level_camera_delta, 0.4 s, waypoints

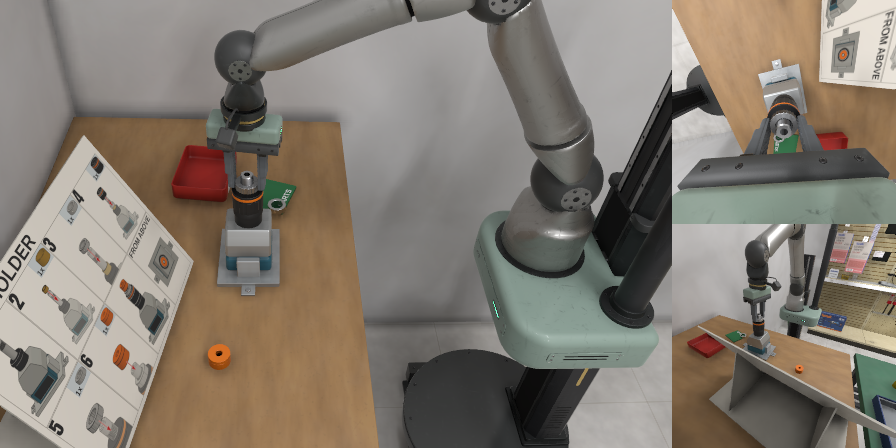R -102 679 826, 1 100 0, -100 1 8, 38. Camera 868, 5 68 73, 100 -7 0

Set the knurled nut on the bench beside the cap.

R500499500500400500490
